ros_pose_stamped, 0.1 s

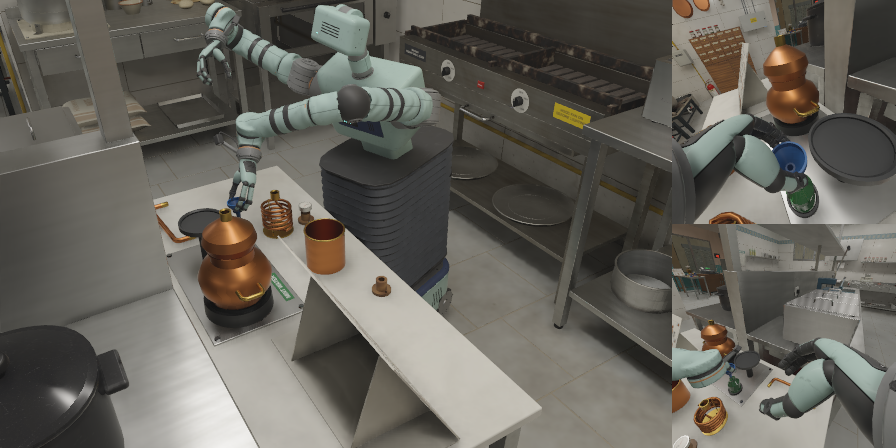R 498 -218 381, 11 66 -74, 98 -17 -1, 46, tips 13 10 105, 18 69 105, 3 68 105. L 685 28 149, 47 -19 -86, -33 -94 3, 39, tips 13 -12 105, 18 -64 105, 4 -63 105. Base. Camera 1494 1121 927, -62 -57 -54, -66 75 -3
right_pose: {position: {x: 0.4978, y: -0.2183, z: 0.3812}, orientation: {x: -0.716, y: -0.600, z: -0.272, w: 0.232}}
right_gripper: {position: 0.0462}
right_thumb: {thumb_x: 0.0126, thumb_y: 0.0096, thumb_z: 0.1046}
right_index: {index_x: 0.0180, index_y: 0.0686, index_z: 0.1050}
right_middle: {middle_x: 0.0030, middle_y: 0.0684, middle_z: 0.1052}
left_pose: {position: {x: 0.6852, y: 0.0280, z: 0.1490}, orientation: {x: 0.953, y: -0.157, z: 0.255, w: 0.056}}
left_gripper: {position: 0.0394}
left_thumb: {thumb_x: 0.0131, thumb_y: -0.0120, thumb_z: 0.1047}
left_index: {index_x: 0.0181, index_y: -0.0645, index_z: 0.1054}
left_middle: {middle_x: 0.0037, middle_y: -0.0634, middle_z: 0.1050}
base: {forward: 0.0000, left: 0.0000, turn_left: 0.000}

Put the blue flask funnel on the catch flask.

right_pose: {position: {x: 0.4979, y: -0.2181, z: 0.3811}, orientation: {x: -0.716, y: -0.600, z: -0.272, w: 0.231}}
right_gripper: {position: 0.0466}
left_pose: {position: {x: 0.6863, y: 0.0285, z: 0.1465}, orientation: {x: 0.950, y: -0.152, z: 0.264, w: 0.074}}
left_gripper: {position: 0.0243}
left_thumb: {thumb_x: 0.0140, thumb_y: -0.0242, thumb_z: 0.1034}
left_index: {index_x: 0.0175, index_y: -0.0561, index_z: 0.1043}
left_middle: {middle_x: 0.0039, middle_y: -0.0603, middle_z: 0.1042}
base: {forward: -0.0001, left: -0.0001, turn_left: 0.000}
